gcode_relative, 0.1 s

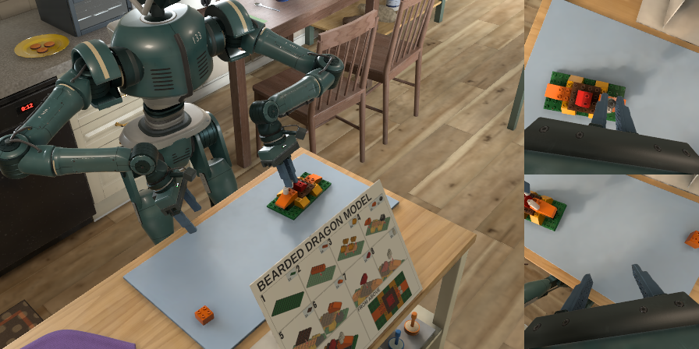R 443 -182 122, 28 35 -89, 78 -63 0, 71. L 467 111 106, 39 10 -91, 27 -96 1, 14. Base. Camera 1428 -639 1088, -65 44 -62, 59 81 -4

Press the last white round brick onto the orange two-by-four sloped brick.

T2 G91 G1 X1.0 Y0.3 Z-3.1 A0.0 B0.0 C0.0 S0.1
